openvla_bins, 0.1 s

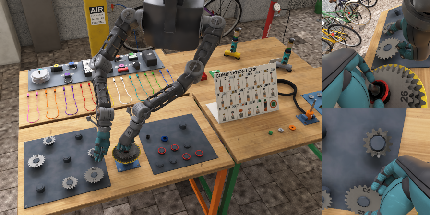R -325 251 1570, -19 86 -47, 5 49 87, 40, tips 15 20 124, 24 74 125, 6 74 125, -10 40 66. L -177 210 1583, -3 73 68, 60 -53 59, 23, tips 17 -20 107, 16 -72 109, 6 -45 63, -10 -43 56. Base. Camera 1303, 2 -76 -65

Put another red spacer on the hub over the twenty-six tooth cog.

128 128 128 128 128 128 107 128 128 128 128 128 128 128 128 128 128 128 128 128 129 128 128 128 128 68 127 130 129 128 126 128 128 128 128 128 128 128 128 128 128
